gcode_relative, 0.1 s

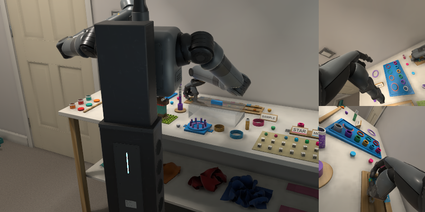R 604 -71 16, 0 0 -100, 62 79 0, 2, tips 17 32 108, 25 57 110, 6 44 75, -13 40 67. L 518 180 361, 0 0 -100, -100 0 0, 71, tips 17 13 122, 29 -105 124, 6 -44 75, -13 -40 67. Base. Camera -1179 -463 725, 88 29 -38, 30 -95 -3

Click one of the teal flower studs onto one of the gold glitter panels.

T1 G91 G1 X-0.4 Y-0.4 Z0.9 A0.0 B0.0 C0.0 S0.0
T1 M100 (thumb) 0.4 2.5 -0.5
T1 M100 (index) -0.1 -1.3 -0.4
T1 M100 (middle) 0.0 -0.1 -1.6
T1 M100 (ring) 0.0 0.2 -1.2
T2 G91 G1 X0.0 Y0.0 Z0.0 A0.0 B0.0 C0.0 S70.7
